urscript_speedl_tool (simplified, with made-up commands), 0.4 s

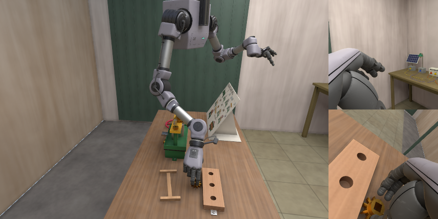R 137 593 694, -1 100 0, -29 0 -96, 33, tips 15 22 124, 23 71 125, 5 71 125, -11 40 66, -27 38 59. L 791 179 1461, 76 65 5, -38 50 -78, 96, tips 15 12 123, 26 -105 124, 5 -106 125, -16 -106 122, -40 -102 103. Base. Camera 1429, 0 36 93, 100 0 0

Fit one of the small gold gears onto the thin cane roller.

right: speedl(in_tool([0.001, -0.001, 0.021, 0.00, 0.00, 0.00]), a=5)
right: rq_move(203)
right: set_thumb([0.000, 0.010, 0.000])
right: set_index([-0.001, -0.010, 0.000])
right: set_middle([0.000, -0.013, 0.000])
right: set_ring([0.000, 0.000, 0.000])
right: set_little([0.000, 0.000, 0.000])
left: speedl(in_tool([0.000, 0.000, 0.000, 0.00, 0.00, 0.00]), a=5)
left: rq_move(0)
left: set_thumb([0.000, 0.000, 0.000])
left: set_index([0.000, 0.000, 0.000])
left: set_middle([0.000, 0.000, 0.000])
left: set_ring([0.000, 0.000, 0.000])
left: set_little([0.000, 0.000, 0.000])
set_base([0.000, 0.000, 0.000])
